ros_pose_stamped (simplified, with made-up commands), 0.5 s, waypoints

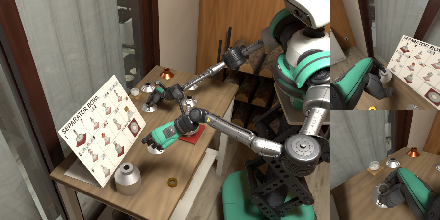R 666 -211 833, 65 7 -76, 11 -99 1, 23, tips 15 21 124, 15 73 125, 6 44 69, -10 40 61, -21 40 56. L 600 264 1035, 42 -47 -77, -75 -67 0, 34, tips 15 -13 124, 15 -80 125, 6 -43 74, -10 -40 66, -22 -39 59. Base. Camera 493 1097 1846, 5 -78 -63, -100 -6 -2
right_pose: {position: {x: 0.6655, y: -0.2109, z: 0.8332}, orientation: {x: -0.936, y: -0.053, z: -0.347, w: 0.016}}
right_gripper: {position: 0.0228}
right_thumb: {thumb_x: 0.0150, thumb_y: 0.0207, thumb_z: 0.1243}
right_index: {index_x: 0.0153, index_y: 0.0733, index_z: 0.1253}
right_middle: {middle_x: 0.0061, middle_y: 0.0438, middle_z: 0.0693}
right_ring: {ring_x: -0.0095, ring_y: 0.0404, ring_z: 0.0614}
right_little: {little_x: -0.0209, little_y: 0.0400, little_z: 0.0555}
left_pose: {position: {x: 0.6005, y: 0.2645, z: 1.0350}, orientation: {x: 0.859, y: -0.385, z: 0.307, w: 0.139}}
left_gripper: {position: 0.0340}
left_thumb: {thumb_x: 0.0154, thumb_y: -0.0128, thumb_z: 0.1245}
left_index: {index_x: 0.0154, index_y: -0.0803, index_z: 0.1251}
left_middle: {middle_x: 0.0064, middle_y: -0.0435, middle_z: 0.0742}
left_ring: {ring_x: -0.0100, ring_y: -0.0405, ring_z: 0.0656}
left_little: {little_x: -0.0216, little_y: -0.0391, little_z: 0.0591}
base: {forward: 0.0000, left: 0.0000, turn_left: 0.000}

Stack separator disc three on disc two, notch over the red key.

right_pose: {position: {x: 0.6414, y: -0.1892, z: 0.8859}, orientation: {x: -0.931, y: -0.109, z: -0.346, w: 0.037}}
right_gripper: {position: 0.0082}
right_thumb: {thumb_x: 0.0158, thumb_y: 0.0259, thumb_z: 0.1232}
right_index: {index_x: 0.0153, index_y: 0.0683, index_z: 0.1243}
right_middle: {middle_x: 0.0061, middle_y: 0.0438, middle_z: 0.0663}
right_ring: {ring_x: -0.0105, ring_y: 0.0414, ring_z: 0.0587}
right_little: {little_x: -0.0209, little_y: 0.0409, little_z: 0.0529}
left_pose: {position: {x: 0.6004, y: 0.2643, z: 1.0349}, orientation: {x: 0.859, y: -0.385, z: 0.308, w: 0.138}}
left_gripper: {position: 0.0342}
left_thumb: {thumb_x: 0.0156, thumb_y: -0.0123, thumb_z: 0.1245}
left_index: {index_x: 0.0154, index_y: -0.0807, index_z: 0.1251}
left_middle: {middle_x: 0.0064, middle_y: -0.0435, middle_z: 0.0743}
left_ring: {ring_x: -0.0100, ring_y: -0.0404, ring_z: 0.0652}
left_little: {little_x: -0.0211, little_y: -0.0384, little_z: 0.0584}
base: {forward: 0.0000, left: 0.0001, turn_left: 0.000}
